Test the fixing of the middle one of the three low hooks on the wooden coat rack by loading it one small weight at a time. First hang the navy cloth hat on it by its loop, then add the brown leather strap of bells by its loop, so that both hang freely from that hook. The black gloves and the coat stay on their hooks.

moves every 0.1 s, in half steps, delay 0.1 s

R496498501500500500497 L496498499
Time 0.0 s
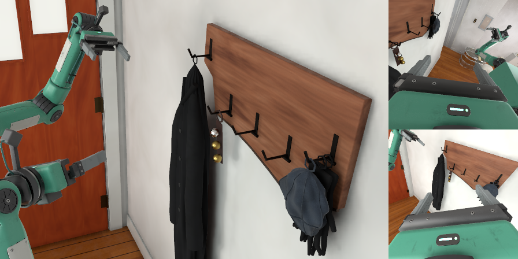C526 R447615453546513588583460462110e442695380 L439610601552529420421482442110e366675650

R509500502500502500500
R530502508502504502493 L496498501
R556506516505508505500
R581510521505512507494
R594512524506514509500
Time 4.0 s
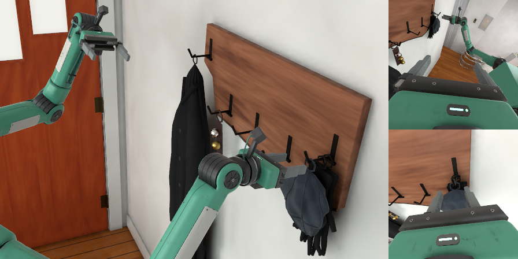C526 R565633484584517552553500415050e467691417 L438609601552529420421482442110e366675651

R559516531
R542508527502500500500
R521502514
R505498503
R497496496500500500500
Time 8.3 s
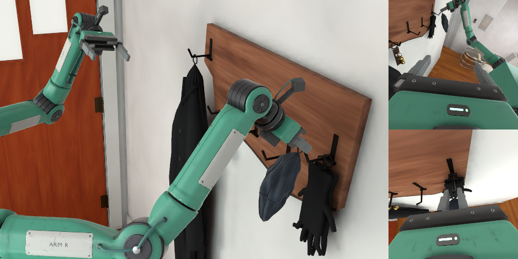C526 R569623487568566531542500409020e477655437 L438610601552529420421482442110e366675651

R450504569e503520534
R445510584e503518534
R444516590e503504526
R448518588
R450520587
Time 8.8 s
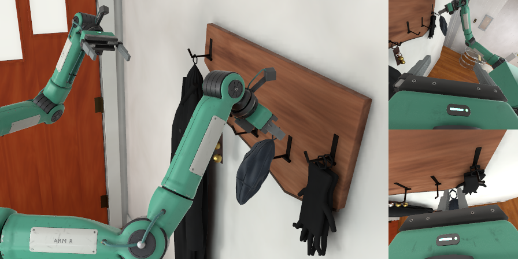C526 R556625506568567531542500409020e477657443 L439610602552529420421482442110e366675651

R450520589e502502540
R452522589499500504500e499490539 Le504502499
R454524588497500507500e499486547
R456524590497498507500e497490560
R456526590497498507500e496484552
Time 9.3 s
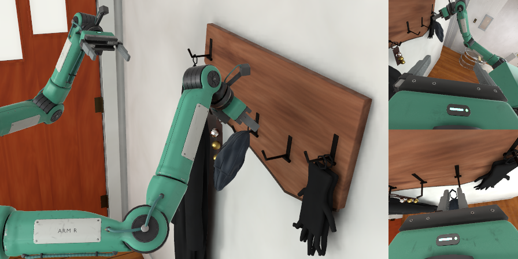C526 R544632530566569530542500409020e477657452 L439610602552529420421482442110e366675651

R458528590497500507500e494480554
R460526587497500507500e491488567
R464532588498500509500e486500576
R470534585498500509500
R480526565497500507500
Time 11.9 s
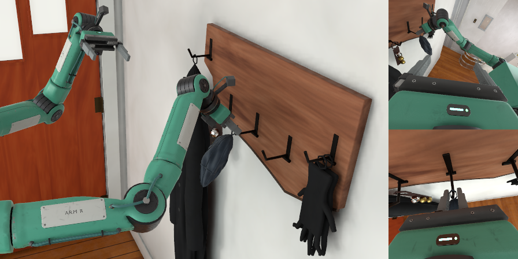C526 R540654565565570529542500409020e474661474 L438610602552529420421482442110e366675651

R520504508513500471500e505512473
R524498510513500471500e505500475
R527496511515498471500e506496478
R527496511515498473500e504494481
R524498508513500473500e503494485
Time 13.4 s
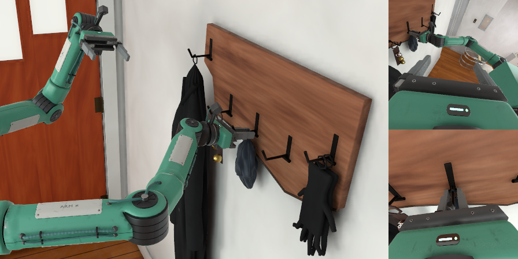C526 R551658571589517541542500409020e477654458 L438610602552529420421482442110e365675651

hold
hold
hold
hold
hold
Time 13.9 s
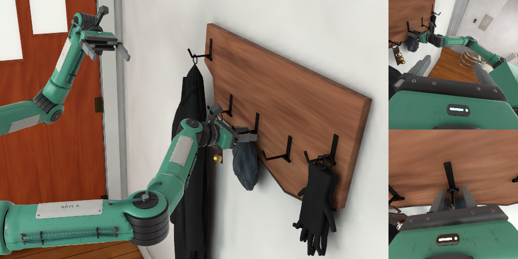C526 R552658571589517541542500409046e477654458 L439610602552529420421482442110e365675651

hold
hold
R495496495500500502500
R473492487498500509500e499482494
R449486477495500515500
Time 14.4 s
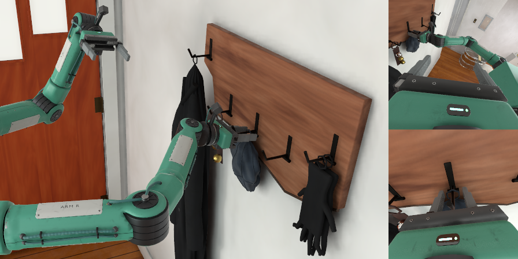C526 R551658570589518541542500409046e477654458 L438610602552529420421482442110e365675651

R422482466488500525500
R409476463486502531509
R408476485484502534500
R418474518483500536519
R431474552483500536500
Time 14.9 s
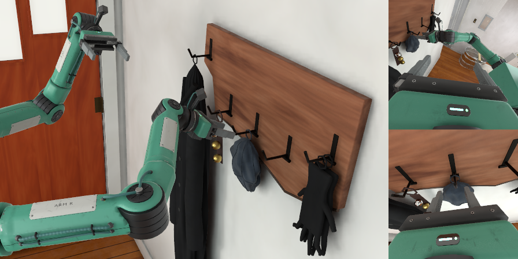C526 R531652565582543538541501409064e476645453 L438609601552529420421482442110e366675651

R440474571484500534509
R447476582490502522500e473462605
R453474584
R459480585
R467486584
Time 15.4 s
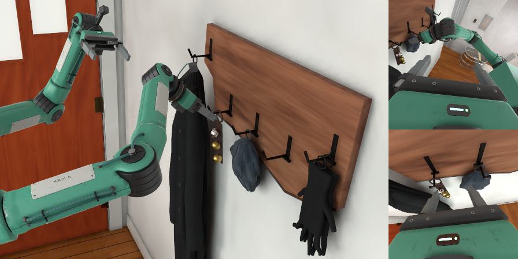C526 R517647586572562532541500409074e471634475 L438610602552529420421482442110e366675651

R478492567
R488500545
R496500519500500500500
hold
hold
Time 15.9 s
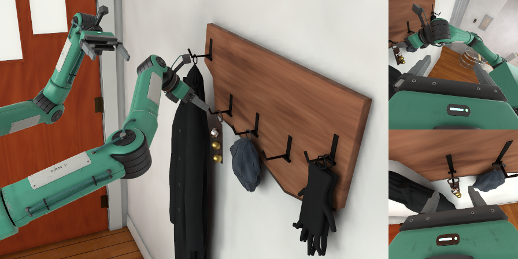C526 R513646600572562532540500409074e463633491 L438610602552529420421482442110e366675651

R499498494
R502500498500500500496
R513512506
R529526513500500500494
R544538518
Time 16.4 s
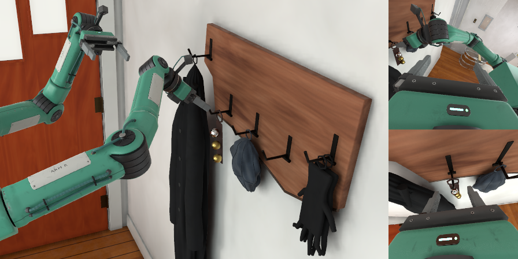C526 R515647600572562532540500409064e463633492 L438610602552529420421482442110e366675651

R553544520502498498500
R555546520
R550544519
R537530513
R520516506502500500497
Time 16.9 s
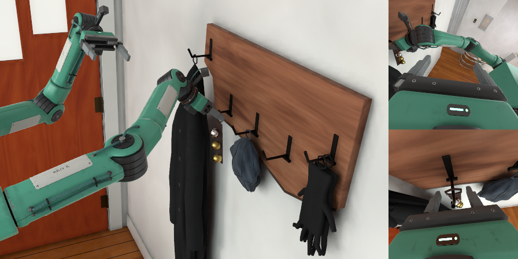C526 R529660607572562532541500409064e461640500 L439610602552529420421482442110e366675651

R506502499502500500497
hold
hold
R497498494500500500492
hold
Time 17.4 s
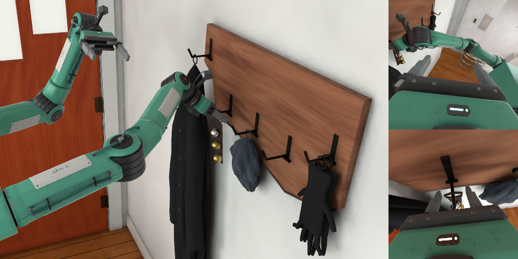C526 R531661607572561533541501409053e459642502 L438610602552529420421482442110e366675651

R497498496500500500492
hold
R497498496500500500492
hold
hold
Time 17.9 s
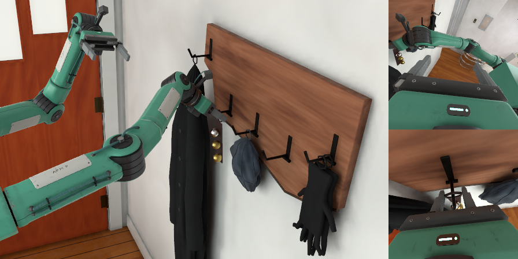C526 R531661607572561533541500409041e459642503 L438610602552529420421482442110e366675651

R497498496500500498492
hold
hold
R495500497500500502492
hold
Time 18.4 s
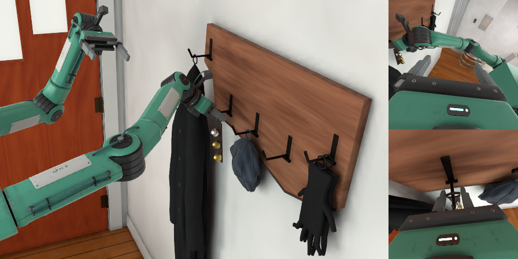C526 R531661607572561532541500409036e459642503 L438610602552529420421482442110e366675651

R495500497500498500492
hold
hold
R489492496496500509500
R482486493493500518500
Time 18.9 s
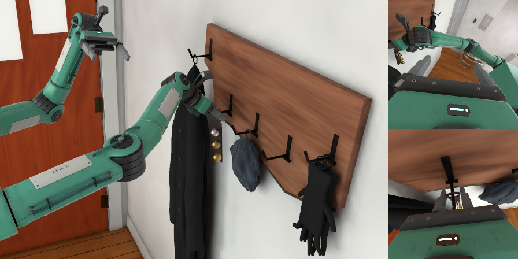C526 R531661607572562533541500409034e459642502 L438610602552529420421482442110e366675651

R476482490492500520500
R473484485492500520500
R470488479492500520500
R470490479492500520500
R474486483491500518500
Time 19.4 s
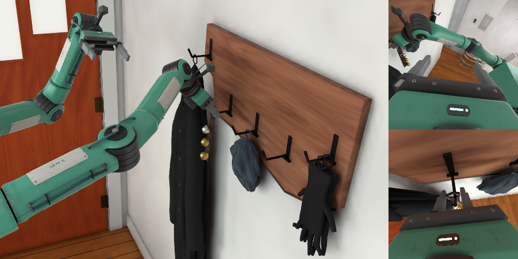C526 R525658605559576527542500409035e455637507 L438610602552529420421482442110e366675651

R477476486492500514500
R477466488496500509500
R477458486
R476452482
R477450476
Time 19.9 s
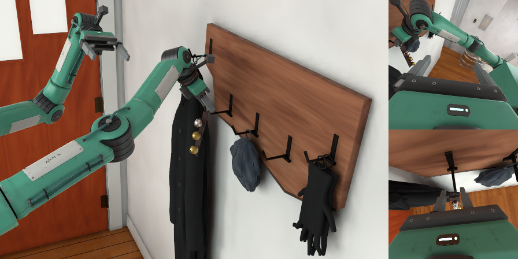C526 R519650603552582524542500409035e451632509 L438610602552529420421482442110e366675651

R486458458502500498500
R498474437
R514486416502500498500
R526488403
R533492398
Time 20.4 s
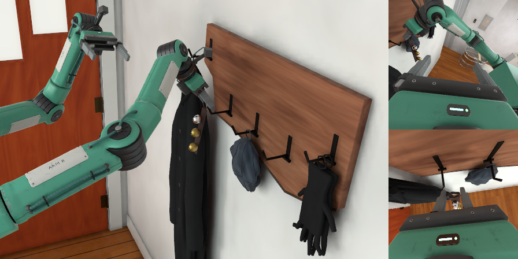C526 R519642590553581525542500409035e460629495 L438610602552529420421482442110e366675651

R540494401
R545502408
R549506417
R543510437
R531510459
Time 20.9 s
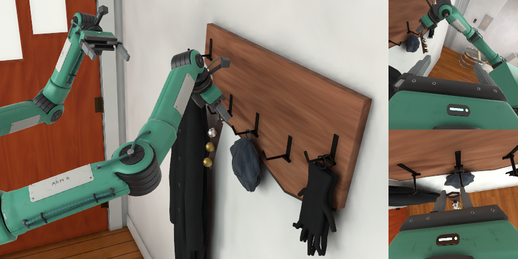C526 R531643567553581525542500409035e470632473 L438610602552529420421482442110e366675651

R515506481
R504500491
hold
hold
hold
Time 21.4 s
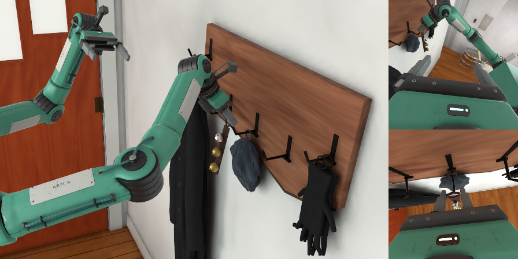C526 R534644563553581525542500409035e472633469 L438610602552529420421482442110e366675651

hold
R497498494
R497498494
hold
hold
R506508497
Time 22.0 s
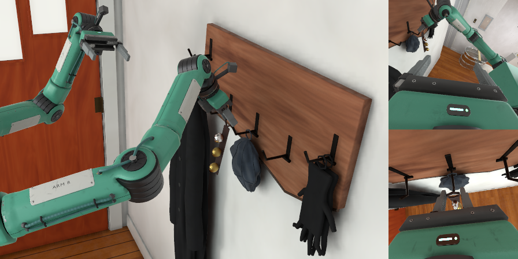C526 R534644563553581525542500409035e472633469 L438610602552529420421482442110e366675651

R512522500
R517534505
R520540506500500498500
R522542506504500491500
R519538504507500482500
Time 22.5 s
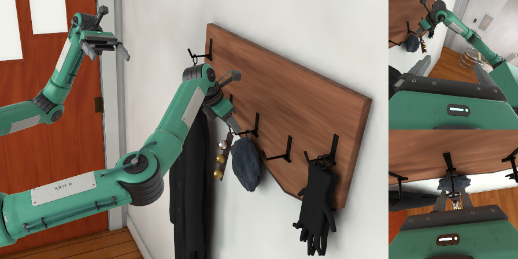C526 R538652565554581524542500409035e472636471 L438610602552529420421482442110e366675651

R515528501507500484500
R510520500506500489500
R508514500505500493500
R504514501505500493500
R502510500505498493500
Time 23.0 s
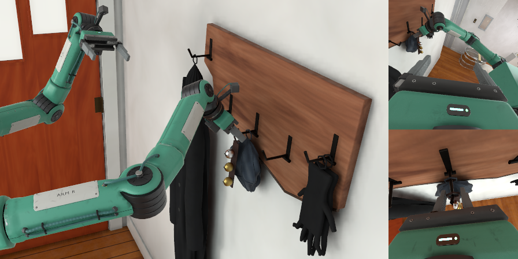C526 R542659566563573529542500409035e474642467 L438610602552529420421482442110e366675651

R500506498503500493500
R499502496501500496500
hold
hold
hold
R497500494500500500525
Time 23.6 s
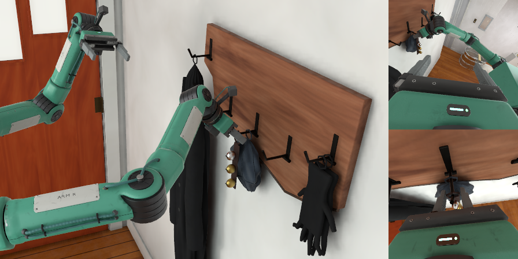C526 R543661567566569530542500409034e475644465 L438610602552529420421482442110e366675651

hold
hold
hold
R495496495500500500506
R481490487
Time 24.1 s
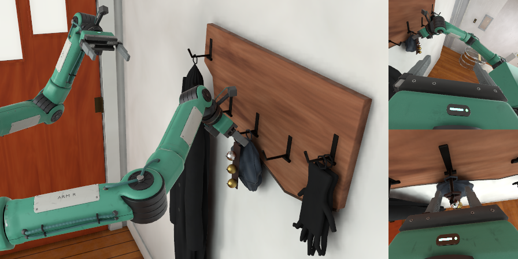C526 R543661567566569530542500409066e475644465 L438610602552529420421482442110e366675651

R461482479500500500514
R437474467
R417466459502500500510
R407462453
R410464454
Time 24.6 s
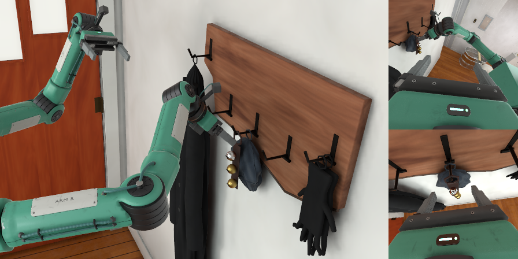C526 R529655560566569530542500409090e476642457 L438610602552529420421482442110e366675651

R426472463
R448480473
R473490487
hold
hold
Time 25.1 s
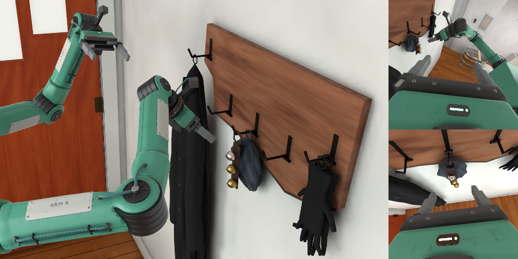C526 R515650554566569530542500409090e476640449 L438610602552529420421482442110e366675651

hold
hold
hold
hold
hold
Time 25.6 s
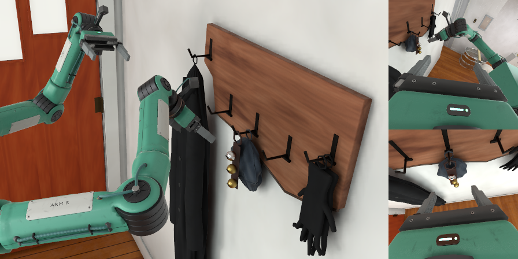C526 R515650554565569530542500409090e476639449 L438610602552529420421482442110e366675651

hold
hold
hold
hold
hold
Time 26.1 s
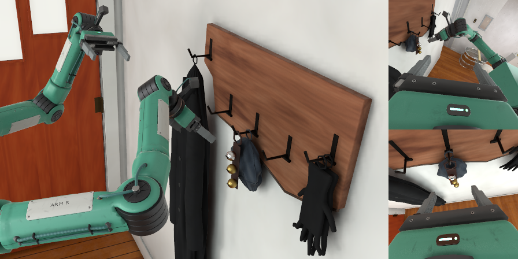C526 R515650554565569530542500409090e476639449 L438610602552529420421482442110e366675651

hold
hold
hold
hold
hold
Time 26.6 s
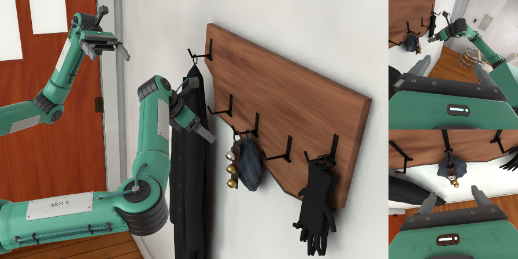C526 R515650554565569530542500409090e476639449 L438610602552529420421482442110e366675651

done
